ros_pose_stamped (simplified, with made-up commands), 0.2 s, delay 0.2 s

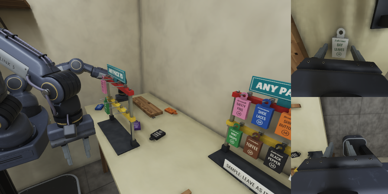R 293 -510 224, 0 0 -100, -100 -5 0, 40. L 663 87 30, -1 0 -100, -100 10 1, 76. Base. Camera 300 -921 559, 45 81 -38, 87 -49 -2
right_pose: {position: {x: 0.2927, y: -0.5102, z: 0.2238}, orientation: {x: -0.726, y: 0.688, z: 0.000, w: 0.002}}
right_gripper: {position: 0.0402}
left_pose: {position: {x: 0.6632, y: 0.0870, z: 0.0295}, orientation: {x: 0.671, y: -0.741, z: -0.003, w: 0.002}}
left_gripper: {position: 0.0764}
base: {forward: 0.0000, left: 0.0000, turn_left: 0.000}

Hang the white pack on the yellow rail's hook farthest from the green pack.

right_pose: {position: {x: 0.2926, y: -0.5100, z: 0.2239}, orientation: {x: -0.726, y: 0.688, z: -0.001, w: 0.002}}
left_pose: {position: {x: 0.6634, y: 0.0867, z: 0.0167}, orientation: {x: 0.671, y: -0.741, z: -0.001, w: 0.001}}
base: {forward: -0.0001, left: 0.0000, turn_left: 0.000}
